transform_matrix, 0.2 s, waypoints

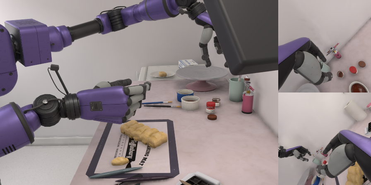R 636 528 215, -25 97 -1, 97 25 0, 37, tips 27 37 218, 27 126 219, 11 76 130, -17 70 116, -37 68 104. L 689 989 220, 0 0 -100, -87 -50 0, 34, tips 26 -40 217, 27 -124 220, 11 -76 129, -17 -70 115, -37 -68 104. Camera 1373 -77 506, -73 61 -32, 65 75 -6
right matrix: -0.003 0.967 -0.253 0.636 0.006 0.253 0.967 0.528 1.000 0.001 -0.007 0.215; gripper: 0.037; thumb: 0.027 0.037 0.218; index: 0.027 0.126 0.219; middle: 0.011 0.076 0.130; ring: -0.017 0.070 0.116; little: -0.037 0.068 0.104
left matrix: 0.498 -0.867 -0.002 0.689 -0.867 -0.498 -0.003 0.989 0.002 0.004 -1.000 0.220; gripper: 0.034; thumb: 0.026 -0.040 0.217; index: 0.027 -0.124 0.220; middle: 0.011 -0.076 0.129; ring: -0.017 -0.070 0.115; little: -0.037 -0.068 0.104

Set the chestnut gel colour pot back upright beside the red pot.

right matrix: -0.004 0.965 -0.261 0.638 0.004 0.261 0.965 0.523 1.000 0.003 -0.005 0.219; thumb: 0.027 0.037 0.217; index: 0.026 0.126 0.219
left matrix: 0.499 -0.867 0.000 0.689 -0.867 -0.499 -0.003 0.989 0.002 0.002 -1.000 0.238; index: 0.027 -0.124 0.219; middle: 0.011 -0.076 0.130; ring: -0.017 -0.070 0.116
